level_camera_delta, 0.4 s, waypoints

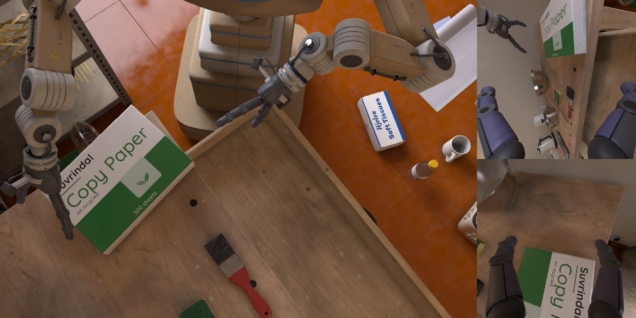R -411 1008 120, -20 76 -62, -82 21 53, 126, tips 0 -74 146, 0 74 147. L -9 993 310, -73 44 -52, 35 90 27, 126, tips 0 102 126, 0 -102 129. Camera 1323, 0 97 23, 100 0 0

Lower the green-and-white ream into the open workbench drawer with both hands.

R500561500500500500500t500500500i500500500 L500561500t500501500i500500500
